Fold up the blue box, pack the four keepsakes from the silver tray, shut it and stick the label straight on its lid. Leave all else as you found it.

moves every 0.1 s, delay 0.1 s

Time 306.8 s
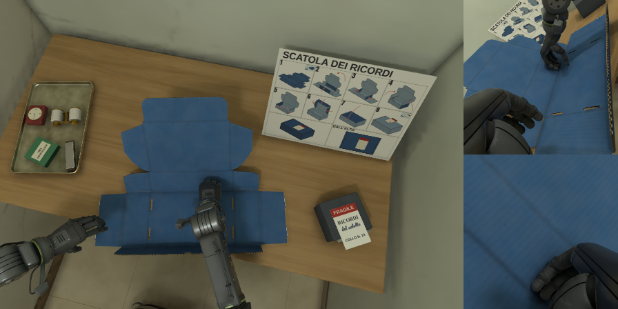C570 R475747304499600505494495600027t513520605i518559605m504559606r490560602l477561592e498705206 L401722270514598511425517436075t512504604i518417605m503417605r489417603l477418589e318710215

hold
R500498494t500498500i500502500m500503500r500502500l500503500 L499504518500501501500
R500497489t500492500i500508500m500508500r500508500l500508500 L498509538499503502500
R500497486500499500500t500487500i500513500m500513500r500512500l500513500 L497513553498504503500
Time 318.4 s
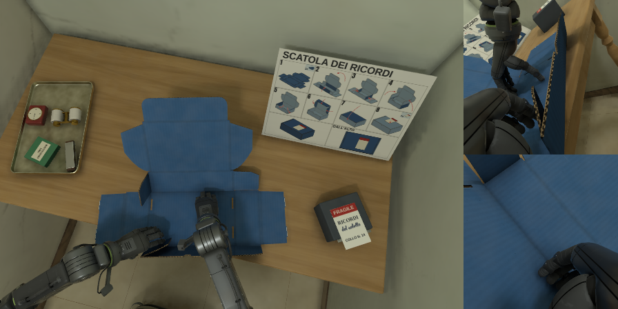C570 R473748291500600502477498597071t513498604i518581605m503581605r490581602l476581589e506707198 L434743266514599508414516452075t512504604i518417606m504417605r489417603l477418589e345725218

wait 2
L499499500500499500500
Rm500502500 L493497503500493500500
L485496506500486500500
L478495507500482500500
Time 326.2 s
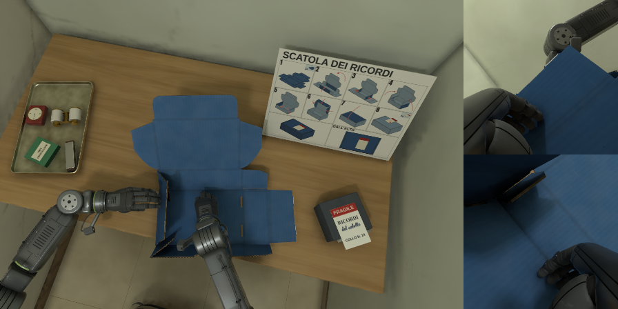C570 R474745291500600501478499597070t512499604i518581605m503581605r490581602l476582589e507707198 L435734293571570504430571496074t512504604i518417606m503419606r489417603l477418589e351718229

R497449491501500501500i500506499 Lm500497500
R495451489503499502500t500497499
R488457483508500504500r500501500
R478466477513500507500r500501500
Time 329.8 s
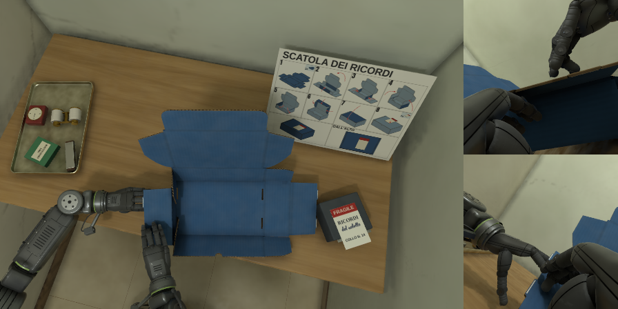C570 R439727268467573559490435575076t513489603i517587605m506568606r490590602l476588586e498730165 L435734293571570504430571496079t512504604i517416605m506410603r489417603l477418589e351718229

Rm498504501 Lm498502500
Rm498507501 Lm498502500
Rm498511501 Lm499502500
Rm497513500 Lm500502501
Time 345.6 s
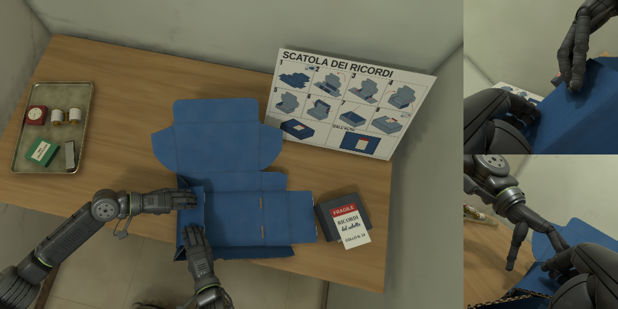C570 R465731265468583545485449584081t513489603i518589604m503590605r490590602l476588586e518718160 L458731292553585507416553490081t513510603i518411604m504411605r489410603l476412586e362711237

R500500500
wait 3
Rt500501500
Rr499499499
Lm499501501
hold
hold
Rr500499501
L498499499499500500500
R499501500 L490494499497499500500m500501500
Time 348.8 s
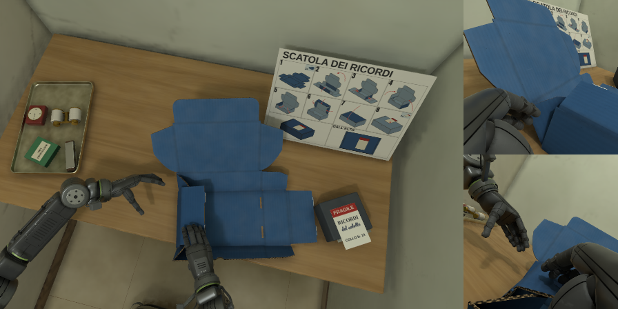C570 R465732266468583546485448584081t513489603i518589604m503590605r489591602l476588586e518718161 L436731300568561460447503415081t513510603i518411604m503410606r489410603l476412586e350708238

L498505510480489500500
L498505510481489500500
L498505509481489499500
Rr500496501 L499505509481489499500
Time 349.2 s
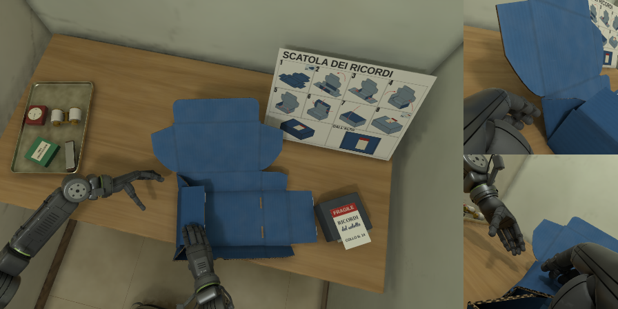C570 R465732266468583546485448584081t513489603i518589604m503590605r489590602l476588586e518718161 L436733304574550455459482411081t513510603i518411604m503410606r489410603l476412586e352707240

L500505509480489499500
L501505509480489499500
L504505509480489499500
Rt500501500 L512504508482490499500
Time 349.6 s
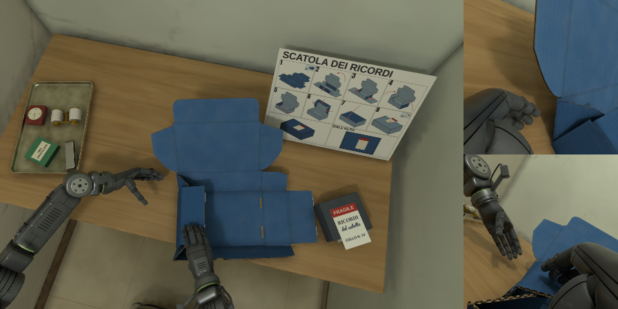C570 R465732266468583545485448584081t513489603i518589604m503590605r490590602l476588586e518718161 L436735307581538455470461413081t513510603i518411604m503410606r489410603l476412586e356706241

L522504507485492500500
Rt500502500 L532502503490495500500
Rr499495501 L537500501
L529499499
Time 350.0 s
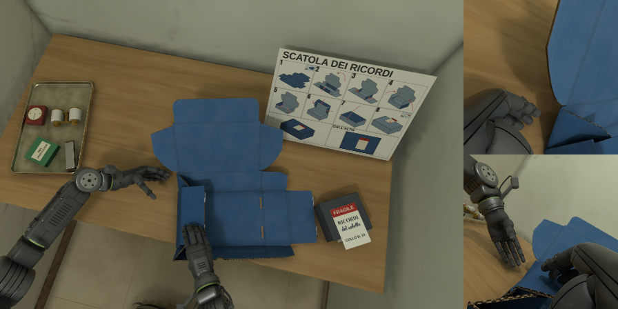C570 R465732266468583545485448584081t513490603i518589604m503590605r490590602l476588586e518718161 L443736310586528457477445420081t513510603i518411604m503410606r489410603l476412586e364703243

Rt500501500
Rt500501500
Rt500502500 L500499499
hold
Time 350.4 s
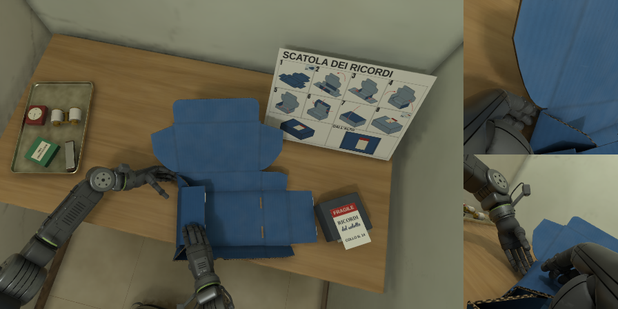C570 R465732266468583545485448584081t513492603i518589604m503590605r489590602l476588586e518718161 L450736310586528457478444420081t513510603i518411604m503410606r489410603l476412586e370702244

Rr500496502
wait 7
Rr500495501
hold
hold
hold
hold
Rt499508503i500497501m500497500r500498501l500498501 L500499496502500500500
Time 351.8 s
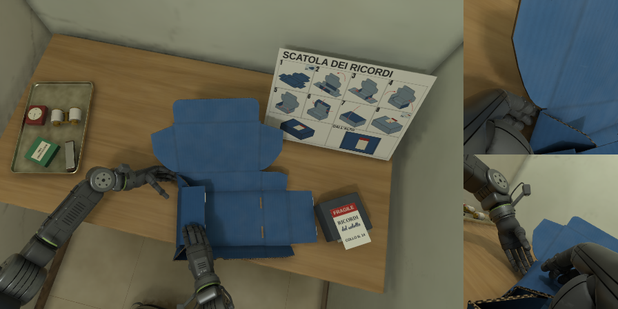C570 R465732266468583545485448584081t513493603i518589604m503590605r489590602l476588586e518718161 L450736310586528457478444420081t513510603i518411604m503410606r489410603l476412586e371702244

Rt499507502i500495501m500495500r500499500l500497502 L502499493504500500500
Rt499505501m500495500 L503498491505500500500
Rt500501500i500494500m500495500r500498500 L503498490506500500500
R499499501500501499500t500502500i500499500m500499500l500501500 L503498489508500500500
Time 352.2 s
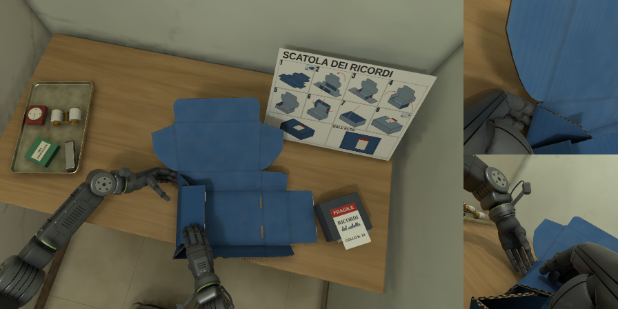C570 R465732266468583545485448584076t513496604i518584605m503586605r490592601l476586587e518718161 L451736308586530458479448418081t513510603i518410604m503410606r489410603l476412586e368703243

R499497503500502497500t500510501i500497501m500498500r500497501l500499500 L502498488511501500500i500501501
R498496505500503495500 L501498487513501500500e483509494
R497496506500503494500t500510501i500496501m500497501l500499501 L501499487514502500500i500503501e484508494
R497496507501503494500t500510501i500496500m500496501r499498501l499499501 L501499486515502500500i500506502e485508493
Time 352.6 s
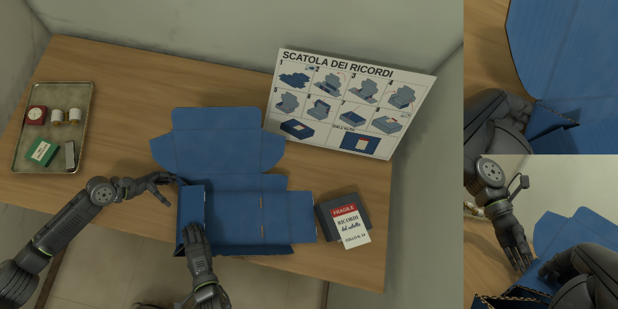C570 R465731267472584546484449585071t513499604i518581606m503584605r490590602l477583588e516719162 L451735305585536463479459411081t513510603i518406602m503410606r489410603l476412586e363707241

R497496506501502494500t501511501i500496500l500499501 L501499487514502499500e488508492
R498496506501502494500t501512501i500497500m499496500l500499500 L502499488513502499500i500507503
R498497506501503494500t502512500i500498500 L501501489511503499500
R497497507501503494500t502508500i500500499m499498500l500502499 L502501490510504500500i500509503m501502500
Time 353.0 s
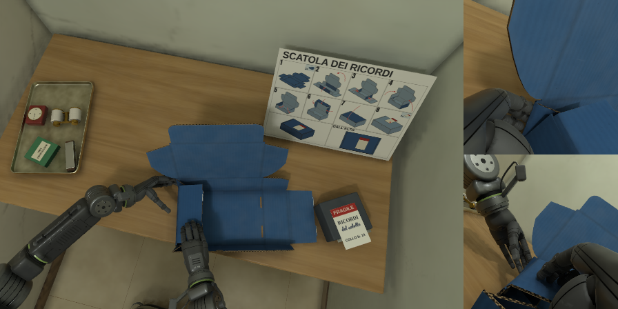C570 R465730269479586547483449584065t512501605i518576606m504582605r490588603l477582589e514721164 L452735302585542468477474406081t513510603i517407602m503409605r489410603l476412586e358709239

R497497507501503495500t503505500i500502499r500501500l500496502 L502502490510505500500
R497497507500503494500t503502500i500503499m498500500 L502501491510505500500i501509503
R498498506500503495500t500501500i500503500m499500500l500503499 L501501492509504500500
R499499504500502496500t499500500i500503500l500499501 L500500494507503500500
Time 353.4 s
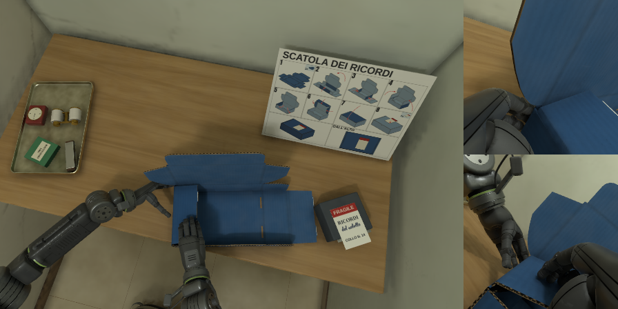C570 R464730272487586549482450585065t514503605i518578605m504583605r489589603l477579590e511722167 L452736299583546469473485405081t513510603i517412604m504411605r489410603l476412586e356711237

Rt499500500l500501500 Li501506501
Rl500502499 Lm500499500
Rt500501500l500501500
Ri500501500r500501499 Li501507502
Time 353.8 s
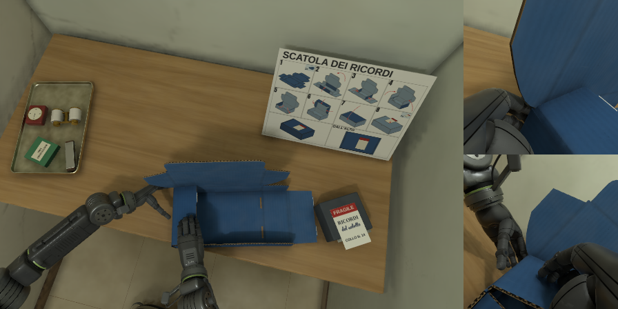C570 R464729272490587549482450585069t513500604i518580605m504583605r489589603l477582589e509723169 L452737298583547470471490405081t513510603i517413604m504410605r489410603l476412586e356712236

hold
Rt499501500l500501500 Li501508502
R500500499r500499500 Li501509502
hold
Rm499500500l500499500 Li500509502
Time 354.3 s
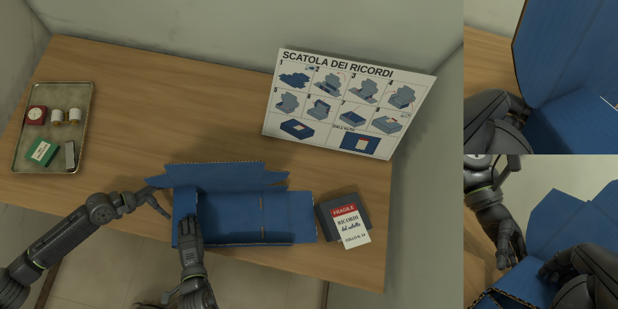C570 R464729272490587549482450585071t513499604i518581605m504583605r489590602l477581589e509723169 L452737298583547470471490405081t513510603i518416605m504410605r489410603l476412586e356712236

hold
R500500500l499499500
Rt500502501l499499500
hold
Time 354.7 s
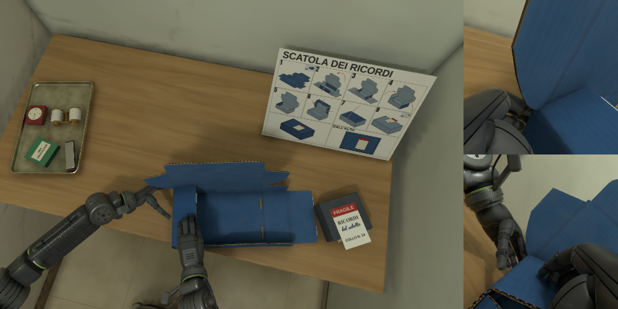C570 R464729272490587549482450585072t513498604i518581605m503584605r489589602l477577591e509723169 L452737298583547470471490405081t513510603i517417606m504410605r489410603l476412586e356712236

hold
Rt500504500
Rt501507501i500498501m500499501r500499500
Rt501509501i500497501m500498501 Li501507501
Rt500507501i500498500
Rt500508501r500499500
Rt500510501i500499500m500497500r500498500 Li501508502
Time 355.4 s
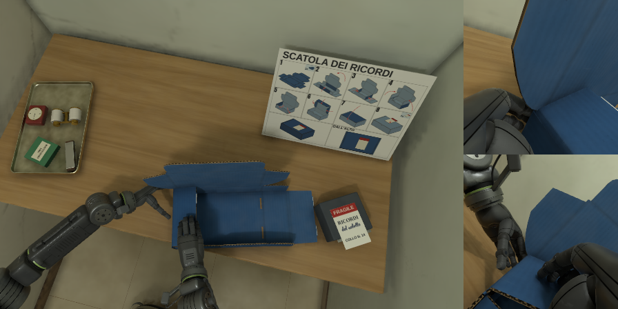C570 R464729272490587549482450585071t513498604i518578606m503584605r489588602l477575592e510723169 L452737298583547470471490405081t513510603i517417606m504410605r489410603l476412586e356712236

hold
Rt500508501
Rt500507501i500501500 Li501507501
Rt500506501m500498500
Li501506501
R501501500499500500500t500509501i500499500r500499500 L501499498
R503504500497499499500t500511501m500497500 L501499498500500499500
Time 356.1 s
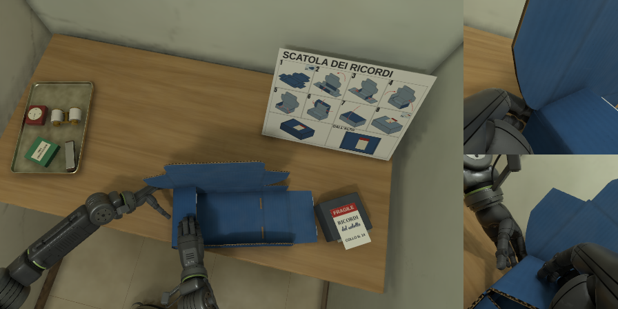C570 R464729272490587549482450585071t513498605i518579606m504584605r489587602l477576591e510723169 L452737298583547470471490405081t513510603i518417606m504410605r489410603l476412586e356712236

R506507500493498499500r500498501 L501499498500499499500
R508509501489496499500t499509500 L501499498500498500500
R508511503486494500500t498507500 Li500507501
R508513504485493502500t497504500i500501500m500498501 L501499498500498500500
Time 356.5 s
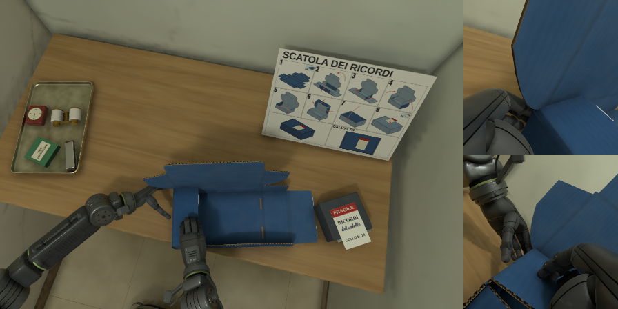C570 R465731272489591540479458588067t516502605i518579606m504583605r489585603l477576591e512720171 L452736298584547471473490404081t513510603i518417606m504410605r489410603l476412586e356712236

R506512504485493503500t497502500r500501500 L501500498
R504508503490495503500t497501500 L501500498i501508502
Ri499500500
Rt497501500r500501499
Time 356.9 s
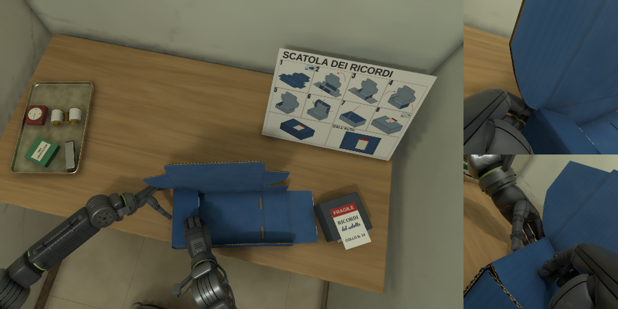C570 R467735273484595525473471592069t515500604i518581606m504582606r489586603l477576591e516715176 L452737298584547472474490404081t513510603i517417606m504410605r489410603l476412586e355712235

Li501507501
hold
Rm500501499r500499500 Li501506501
Rt497502500
hold
Li500505501
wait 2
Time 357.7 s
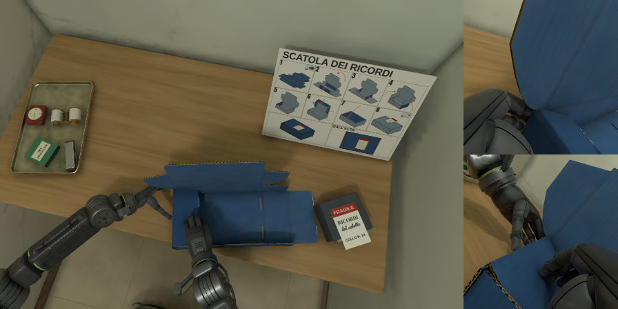C570 R467735273484595525473471592071t514499604i517582605m504583605r489586602l477577591e516715176 L452737298584547472474490404081t513510603i517418606m504410605r489410603l476412586e355712235

hold
Rt498502500
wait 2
Li501505501
R500501499
hold
L496499501t499490501i500501501m500506500r500506500l501504502
R500501498 L487498505501501500500t499485501i500499500m500511500r500512500l501508504
L473497506504503501500t500485501i500498500m500512500l501508504
R500501498 L459494502510507502500t500488500i500497499m499512500r500510499l500507503
L455492497515510503500t500487500i500498499m499512500r500511500l500508503
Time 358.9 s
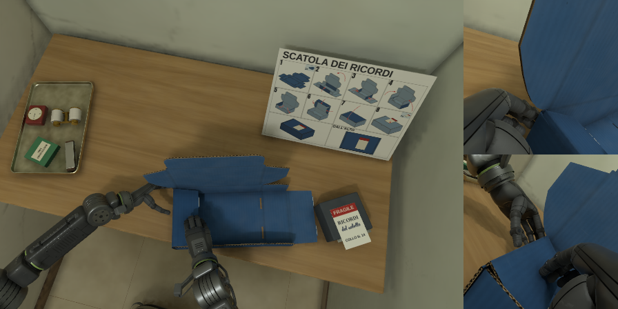C570 R467735273484595525473471592071t513500604i517583605m504583605r489586602l477577591e516715176 L449736299583547472473491404066t513497605i517416606m504420605r489420603l477419589e353712235

L462491493518512503500t500489500i500498499m500512500r500511500l500510502
L475492492518513504500t500494500m500512500r500512500l500512501
L486492492518513504500t500496500m500505500r500505500l500510500
L493493492518513504500t500501500m500502500l500500499
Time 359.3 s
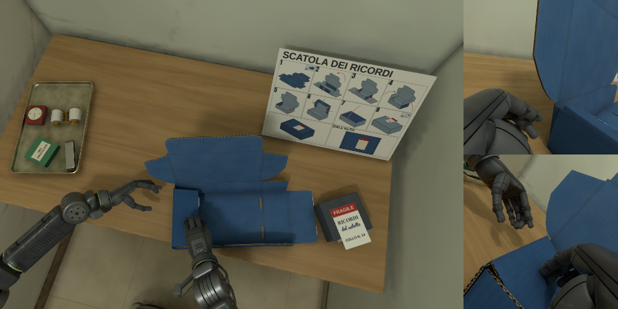C570 R467735272484595525473471592071t513500604i517583605m504583605r489586602l477577591e516715176 L435734298578556472461508408046t513484605i517417606m503434605r489433602l477431592e343711233

L497493492518513503500t501492498i500501500m500501499r500494500l500493500
L499493492518513503500t500500499i500498499m500502500r500503500l500502500
L501493492518513503500t500499500i500502499m500502500l500504500
L502494492518513504500t499502501i500505499l500503500
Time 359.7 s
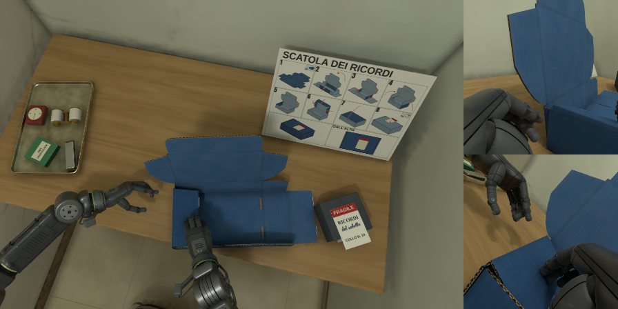C570 R467735273484595525473471592071t513500604i517583605m504583605r489586602l477577591e516715176 L433732296571566474447525419039t513480604i517420607m503438605r489433602l477430592e341711232

L502494491518513504500l500502500
L502494491519513504500
L502494491519512503500i501505499
L502494492518512503500i501508499
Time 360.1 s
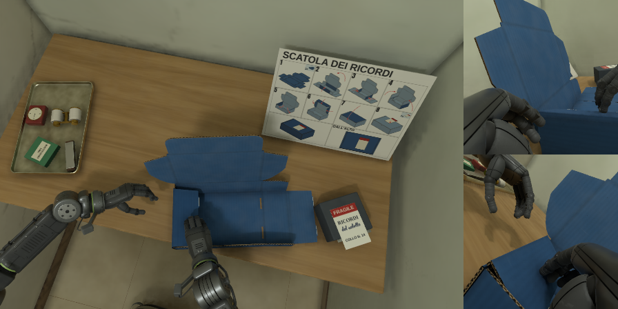C570 R467735273484595525473471592071t513500604i517583605m504583605r489586602l477577591e516715176 L434731293563574479434538435038t512482605i517425606m503439605r489438602l477436592e341711232

L502494491518513504500i500509499
L502494491518513504500t500499500i500507500
L502494491518513504500t501485497i500504500m500504499
L502494491518512503500t500501500m500501500e499496504
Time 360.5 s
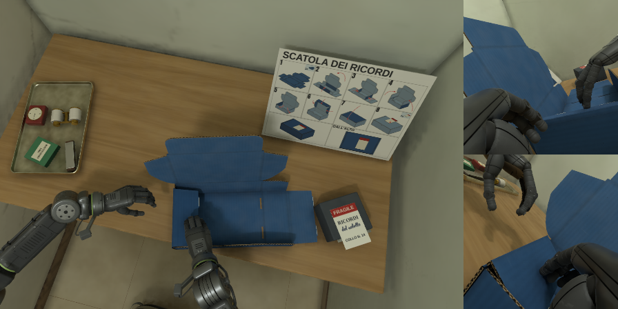C570 R467735273484595525473471592071t513500604i517583605m504583605r489586602l477577591e516715176 L434729290557581487424547456033t512482605i518435605m503439605r489438602l477437592e342711233

L502494491518513504500t501500500i500502500
L502494491518513504500t500508501i500503500m500498501
L502494491518513504500
L501496492515510503500m500499500
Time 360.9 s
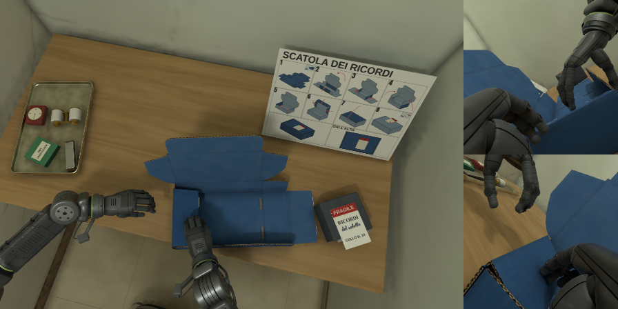C570 R467735273484595525473471592071t513500604i517583605m504583605r489586602l477577591e516715176 L435727288552585497416550479028t513480604i518438605m503440605r489438602l477437592e341709234

L501498495509506501500
hold
L500499499
hold
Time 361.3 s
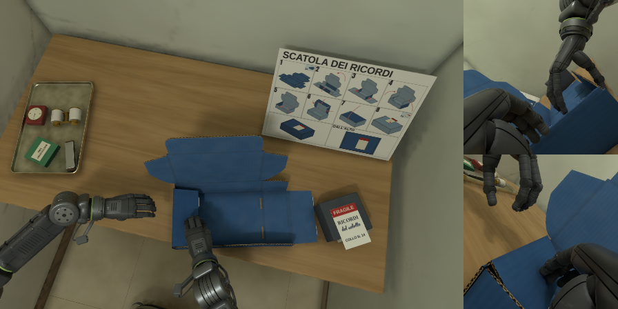C570 R467735272484595525473471592071t513500604i517583605m504583605r489586602l477577591e516715176 L435726286550586504414550493031t513482604i518439605m503439605r489438602l477437592e341709234

hold
hold
hold
L499499499
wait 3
L510501502501500497500
L521504505501500493500
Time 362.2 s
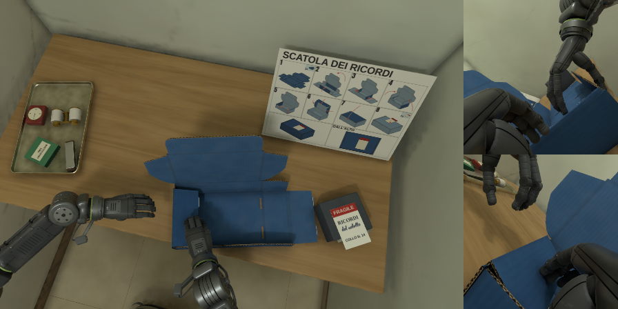C570 R467735272484595525473471592071t513500604i517583605m504583605r489586602l477577591e516715176 L435726286550586504414551493031t513482604i518439605m503439605r489438602l477437592e341709234

L529506508501500490500
L531506508501500488500
L531505508501500488500
L529506507501499489500
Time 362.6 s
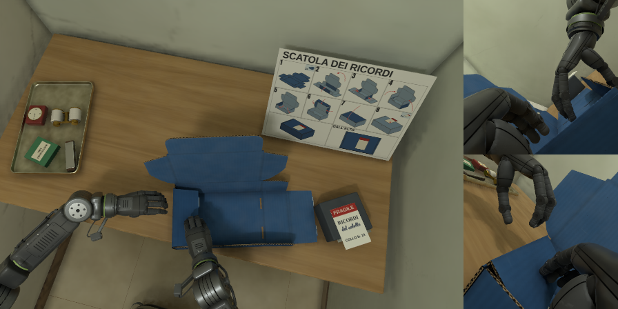C570 R467735273484595525473471592071t513500604i517583605m504583605r489586602l477577591e516715176 L445728289560580504421560494031t513482604i518439605m503439605r489438602l477437592e349713234

L522508505501499495500
L514510503500499501500
L509511501500500505500
L507511500500500507500
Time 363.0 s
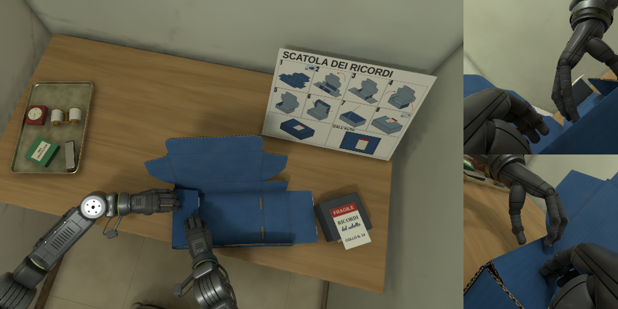C570 R467735272484595525473471592071t513500604i517583605m504583605r489586602l477577591e516715176 L452731291564576505424564494031t513482604i518439605m503439605r489438602l477437592e358715234

L505512499500500508500
L503513500500499509500
L503514499500500509500
L502515499499500509500
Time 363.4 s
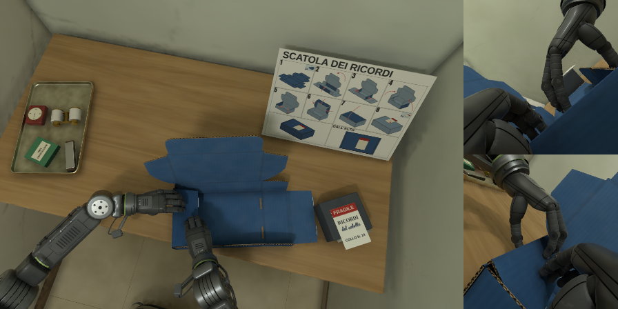C570 R467735272484595525473471592070t513500604i517581605m504583605r489586602l477577591e516715176 L454735292557582505418557494033t513482604i518438605m503437605r489438602l477437592e360713235

Rt500498501m500498501r500496500l500505498 L502516499499500510500m500503500r500501500
R500500500 L502516500499500511500i500504500m500506500
Rt500498500m500498500 L502518500498500512500t500492499m500504500r500502500l500503500
R501499500 L502519500498500513500r500502500
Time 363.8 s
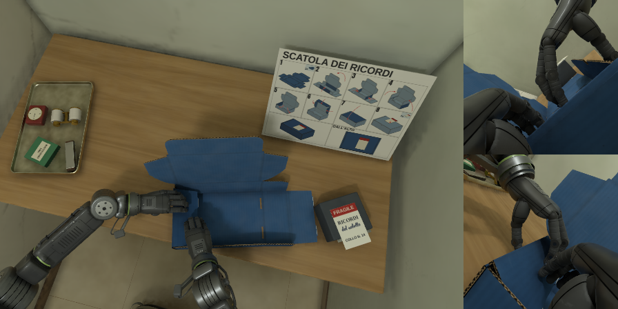C570 R467735272484595525473471592071t513498605i517581606m504581606r489582602l477581589e516715176 L455736291550587505414550494037t513482604i518434606m503433606r489435602l477437592e362711237

R505492498499500500500 L502520500498500513500m500505499r500501500
R508484494498499499500 L502521500498500513500r500501500l500500499
R505480490495498496500 L502523500497500513500
R498480488491497493500 L502524500497500513500r500501500e508492506
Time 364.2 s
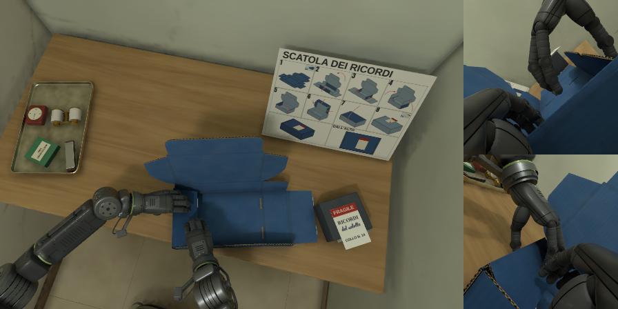C570 R468731270485596524472473592071t513498604i517581606m504581605r489582602l477582589e517714176 L455737292541591505409541494038t513480604i518430605m503429605r489431602l477439592e363708240

R488483487487496490500 Le507494505
R484487488485496489500e501482529
R487492492489497492500e501484523 Lr501501500l500501501
hold
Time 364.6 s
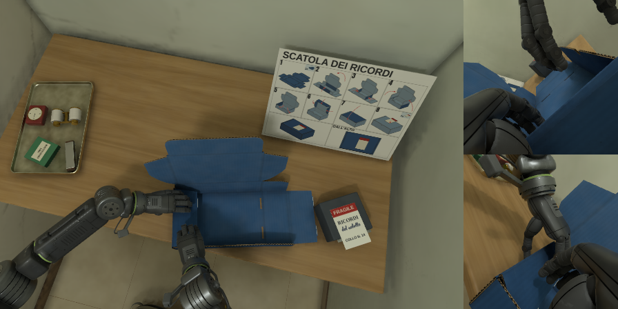C570 R465726264495599510466489593071t513498604i517581606m504581605r489582602l477582589e519709182 L455737291536593505407536493040t512480604i518428605m503427605r489430602l477438591e364706242

hold
R501501502499500500500
R501502502499500500500
hold
Ll500500499
L500518500
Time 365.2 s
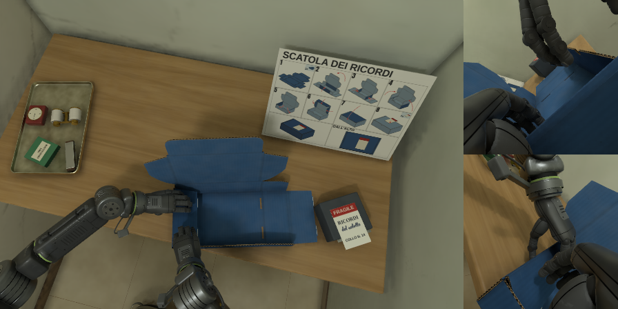C570 R464725263498600507465493594071t513498604i517581606m504581605r489582602l477582589e519706185 L455737292536593505407536493040t513480604i518428605m503427605r490429602l477438592e363706242

L500513500
L500507500
L500503499
L499500499499500501500
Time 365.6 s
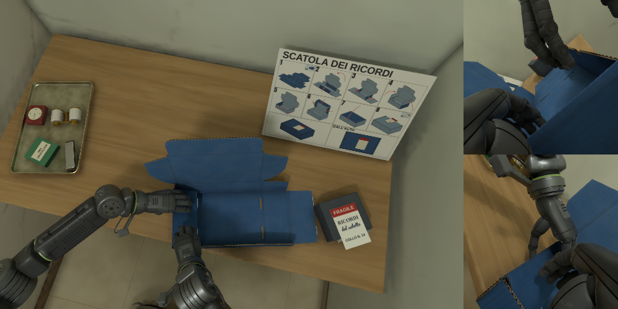C570 R464725264497600507465493594071t513498604i517581606m504581605r489582602l477582589e519707185 L455737292535594504406535493040t513481605i518429606m503428605r490430602l477438591e363705242

R500499500 L497497499499500496500
L496495499500500492500
L496493499500500490500t501491498i499507499m500506499r500501500l500501501
L496491499501500489500
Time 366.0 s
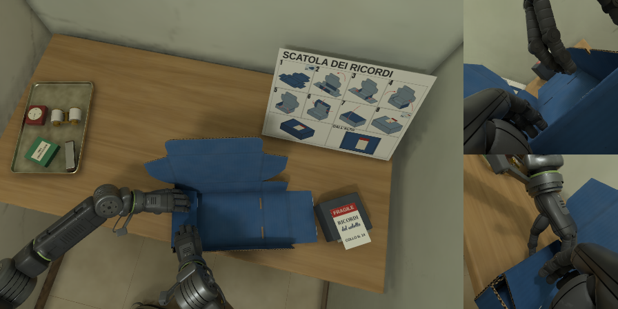C570 R465725264497600506465493594071t513498604i517581606m504581605r489582602l477582589e519706185 L455735292540592503409540493036t512482605i518434606m503433605r490431602l477438591e362706241

L496492498501500490500
L498494498501500493500
L499497499r500501500
Lt500494499
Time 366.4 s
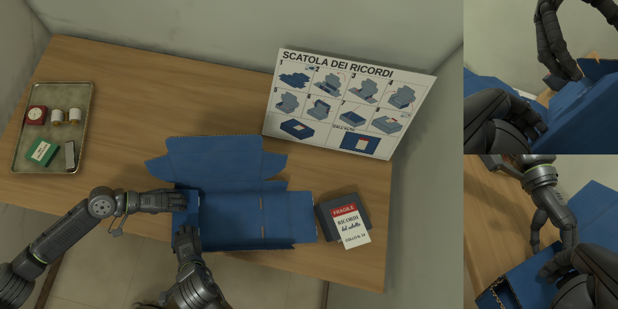C570 R464725264497600507465493594071t513498604i517581606m504581605r489582602l477582589e519706185 L454733292549587504413550493030t513479604i517436605m503435605r490432602l477439592e360709239

hold
hold
L500503499500500499500i500503500
L500506499r500501500
L500509499
